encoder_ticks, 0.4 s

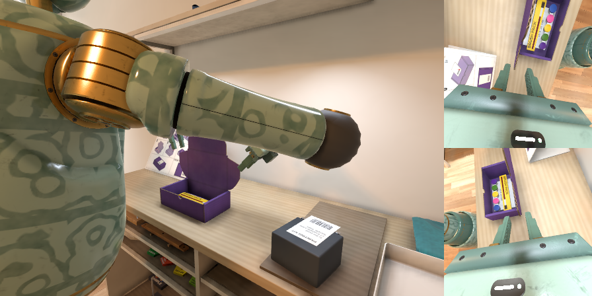R joints 75 47 -70 88 131 -75 -37, 548 -155 173, 3 69 -72, 100 -5 0, 31. L joints 88 39 -75 84 127 -103 -18, 562 179 201, -2 -31 -95, -100 5 0, 32. Torso joints 285. Base. Camera -89 -533 394, 78 58 -21, 59 -80 -1
2907,2586,1246,3045,3539,1191,1624,31,3054,2494,1192,2999,3489,881,1841,32,285,0,0,2048

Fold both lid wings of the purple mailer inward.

2889,2557,1240,3036,3506,1219,1622,31,3020,2480,1193,2989,3448,913,1822,32,285,0,0,2048
